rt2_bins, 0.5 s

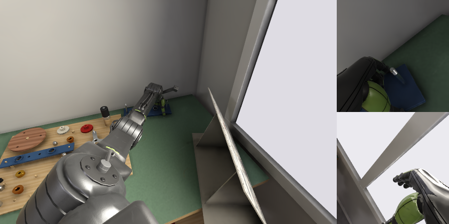R 405 -207 383, 0 -1 -100, 98 18 0, 96, tips 15 -12 123, 21 106 124, 4 106 125, -13 107 122, -28 104 102. L 522 698 13, 15 -8 -99, -47 -88 0, 57, tips 16 2 125, 15 -96 126, 6 -44 65, -10 -41 58, -21 -41 53. Base. Head 52 38. Camera 77 70 594, 48 62 -62, 79 -62 0

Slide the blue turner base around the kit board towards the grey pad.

0 128 128 128 128 128 128 0 128 128 128 128 128 128 128 128 128 128 128 128 128 128 128 124 117 133 128 127 116 145 128 128 128 128 128 128 128 127 128 127 127 127 128 127 127 128 128 128 128 128
